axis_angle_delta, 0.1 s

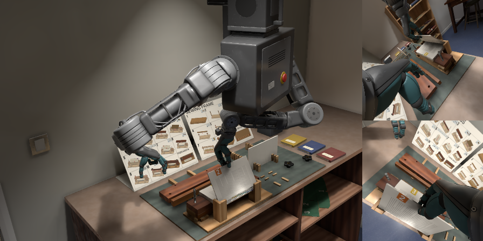R 103 48 217, -44 12 -89, 86 -24 -45, 0, tips 15 39 124, 23 53 125, 6 53 125, -10 43 56. L 362 246 200, 0 0 -100, 58 81 0, 86, tips 15 4 124, 24 -97 125, 6 -97 125, -10 -40 66. Base. Camera -661 1316 1059, 57 -72 -39, -80 -60 -6

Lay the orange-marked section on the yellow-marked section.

right position: 2.6 -0.7 -2.4; rotation: 0.33 0.94 0.04 3.8; thumb: 0.1 1.6 -0.6; index: -0.1 -0.7 -0.3; middle: -0.1 -0.7 -0.3; ring: 0.0 -0.1 0.1
left position: 0.0 0.0 0.0; rotation: -0.12 0.98 -0.15 0.1; thumb: 0.0 0.0 0.0; index: 0.0 0.0 0.0; middle: -0.1 0.0 0.0; ring: 0.0 0.0 0.0
base: 0.0 0.0 0.0
